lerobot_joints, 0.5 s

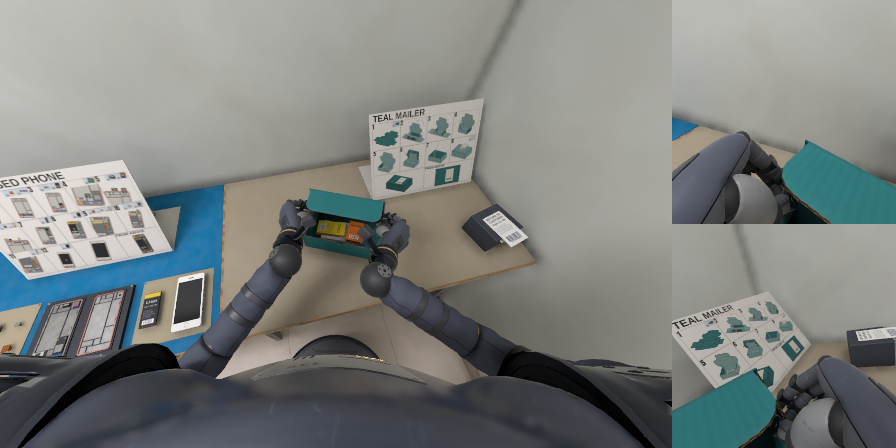R joints 7 24 -55 117 -50 -85 136, 482 -126 967, 80 23 -56, 40 -89 21, 0, tips 19 42 123, 21 59 126, 4 53 126, -12 54 120, -27 50 110. L joints -2 15 -33 115 -38 -50 108, 521 84 968, 65 -50 -57, -70 -68 -21, 0, tips 20 -43 123, 17 -60 128, 4 -53 124, -12 -52 120, -28 -49 109. Torso joints 811. Base. Head 1 57. Camera 115 2 1509, 54 1 -84, 2 -100 0
{"right_j1.pos": 7.0, "right_j2.pos": 24.2, "right_j3.pos": -54.6, "right_j4.pos": 116.7, "right_j5.pos": -49.8, "right_j6.pos": -85.5, "right_j7.pos": 135.6, "right_grip.pos": 0, "right_thumb_x.pos": 19.5, "right_thumb_y.pos": 41.6, "right_thumb_z.pos": 122.8, "right_index_x.pos": 21.5, "right_index_y.pos": 58.7, "right_index_z.pos": 126.1, "right_middle_x.pos": 4.2, "right_middle_y.pos": 52.5, "right_middle_z.pos": 125.7, "right_ring_x.pos": -12.0, "right_ring_y.pos": 54.3, "right_ring_z.pos": 120.0, "right_little_x.pos": -27.2, "right_little_y.pos": 49.9, "right_little_z.pos": 109.7, "left_j1.pos": -2.5, "left_j2.pos": 14.6, "left_j3.pos": -33.0, "left_j4.pos": 114.5, "left_j5.pos": -37.7, "left_j6.pos": -50.2, "left_j7.pos": 108.3, "left_grip.pos": 0, "left_thumb_x.pos": 20.0, "left_thumb_y.pos": -43.1, "left_thumb_z.pos": 122.5, "left_index_x.pos": 17.1, "left_index_y.pos": -60.1, "left_index_z.pos": 127.6, "left_middle_x.pos": 4.2, "left_middle_y.pos": -53.4, "left_middle_z.pos": 124.1, "left_ring_x.pos": -12.3, "left_ring_y.pos": -52.2, "left_ring_z.pos": 120.0, "left_little_x.pos": -27.8, "left_little_y.pos": -49.2, "left_little_z.pos": 109.4, "t1.pos": 810.5, "forward.pos": 0.0, "left.pos": 0.0, "turn_left.pos": 0.0, "pan.pos": 1.1, "tilt.pos": 57.3}

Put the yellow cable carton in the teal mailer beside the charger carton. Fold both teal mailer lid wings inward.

{"right_j1.pos": 4.1, "right_j2.pos": 25.6, "right_j3.pos": -57.8, "right_j4.pos": 110.4, "right_j5.pos": -59.0, "right_j6.pos": -80.2, "right_j7.pos": 146.3, "right_grip.pos": 0, "right_thumb_x.pos": 18.4, "right_thumb_y.pos": 62.7, "right_thumb_z.pos": 112.6, "right_index_x.pos": 20.0, "right_index_y.pos": 40.0, "right_index_z.pos": 118.9, "right_middle_x.pos": 4.7, "right_middle_y.pos": 43.9, "right_middle_z.pos": 121.2, "right_ring_x.pos": -11.7, "right_ring_y.pos": 54.2, "right_ring_z.pos": 119.5, "right_little_x.pos": -27.1, "right_little_y.pos": 49.8, "right_little_z.pos": 109.7, "left_j1.pos": -8.4, "left_j2.pos": 13.4, "left_j3.pos": -30.7, "left_j4.pos": 108.4, "left_j5.pos": -53.1, "left_j6.pos": -36.5, "left_j7.pos": 122.1, "left_grip.pos": 0, "left_thumb_x.pos": 18.1, "left_thumb_y.pos": -63.2, "left_thumb_z.pos": 112.5, "left_index_x.pos": 19.5, "left_index_y.pos": -33.7, "left_index_z.pos": 117.4, "left_middle_x.pos": 4.6, "left_middle_y.pos": -47.9, "left_middle_z.pos": 121.5, "left_ring_x.pos": -11.9, "left_ring_y.pos": -52.5, "left_ring_z.pos": 120.7, "left_little_x.pos": -27.7, "left_little_y.pos": -49.1, "left_little_z.pos": 109.4, "t1.pos": 809.8, "forward.pos": 0.2, "left.pos": 0.0, "turn_left.pos": 0.0, "pan.pos": 0.9, "tilt.pos": 57.2}
